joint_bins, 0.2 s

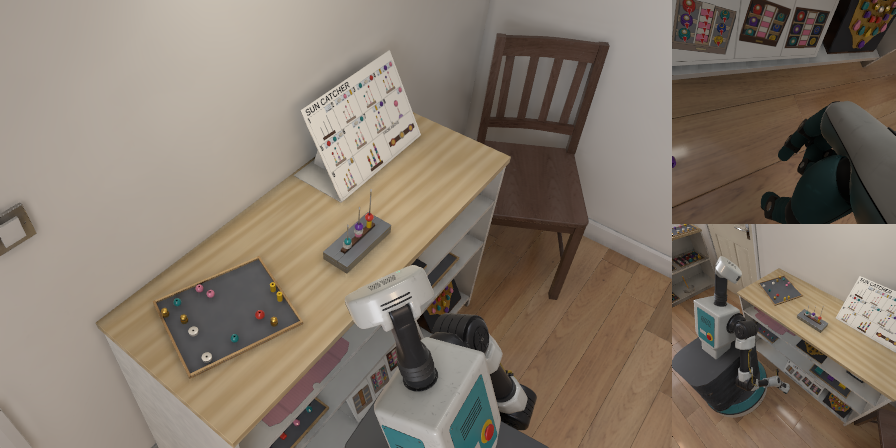R joints -12 15 67 -29 -25 90, 186 -399 209, -11 14 -98, 56 -81 -18, 20, tips 15 22 124, 15 71 126, 7 43 74, -9 40 66, -21 39 60. Torso joints 81. Base. Camera -83 588 2063, 39 -58 -72, -83 -56 0

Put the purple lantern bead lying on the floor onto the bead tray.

129 129 134 128 128 131 52 128 128 128 128 128 128 128 128 128 128 128 128 128 128 128 114 128 128 128
